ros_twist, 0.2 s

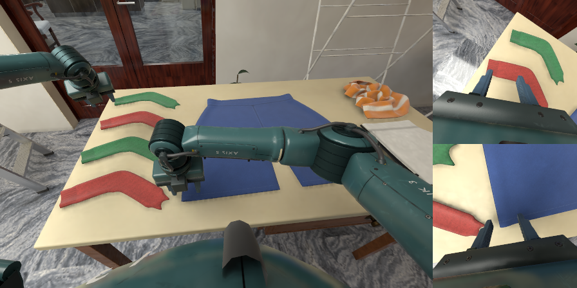R 373 118 185, 10 -2 -100, 22 -98 4, 53. L 624 447 280, 50 27 -82, 52 -85 3, 52. Base. Head 6 46. Camera 109 8 643, 69 7 -72, 10 -99 0

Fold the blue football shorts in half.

right_twist: {linear: {x: -0.001, y: -0.001, z: -0.008}, angular: {x: 0.00, y: 0.00, z: 0.00}}
right_gripper: {position: 0.053}
left_twist: {linear: {x: 0.000, y: 0.000, z: 0.000}, angular: {x: 0.00, y: 0.00, z: 0.00}}
left_gripper: {position: 0.052}
cmd_vel: {linear: {x: 0.000, y: 0.000}, angular: {z: 0.00}}
head: {pan: 0.00, tilt: 0.00}
